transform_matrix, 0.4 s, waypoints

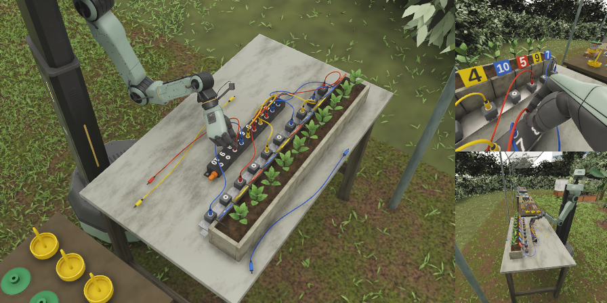R 309 -580 879, 39 -33 -86, -65 -76 1, 0, tips 21 44 148, 23 65 150, 8 53 80, -13 49 71. Base. Camera -380 -1541 2270, 36 52 -77, 83 -56 0
matrix: 0.656 -0.648 0.386 0.309 -0.556 -0.761 -0.334 -0.580 0.510 0.005 -0.860 0.879; gripper: 0.000; thumb: 0.021 0.044 0.148; index: 0.023 0.065 0.150; middle: 0.008 0.053 0.080; ring: -0.013 0.049 0.071
base: 0.000 0.000 0.000

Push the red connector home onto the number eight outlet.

matrix: 0.659 -0.649 0.381 0.308 -0.561 -0.761 -0.326 -0.578 0.502 0.001 -0.865 0.860; thumb: 0.020 0.052 0.146; index: 0.024 0.058 0.148; middle: 0.008 0.053 0.077; ring: -0.014 0.051 0.068
